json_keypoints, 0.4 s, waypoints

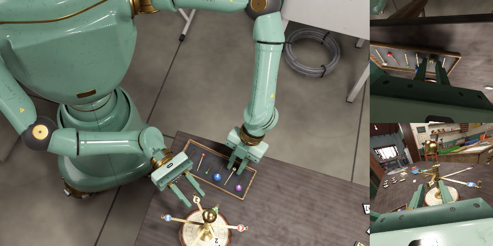R 593 203 112, 94 34 -5, 34 -94 0, 36. L 516 364 27, 26 -34 -90, 80 60 0, 22. Camera 912 50 1185, -45 17 -88, 32 95 2
{"right": {"points": [480.6, 162.0, 117.3, 583.7, 229.3, 111.7, 602.8, 176.7, 111.6]}, "left": {"points": [484.9, 404.9, 135.6, 532.7, 376.9, 27.1, 499.2, 351.6, 27.0]}}

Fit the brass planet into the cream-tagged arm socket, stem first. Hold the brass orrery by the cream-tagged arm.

{"right": {"points": [487.7, 165.4, 117.3, 590.6, 232.9, 111.5, 609.9, 180.3, 111.4]}, "left": {"points": [486.5, 403.2, 129.9, 534.7, 375.3, 21.6, 501.3, 349.9, 21.4]}}
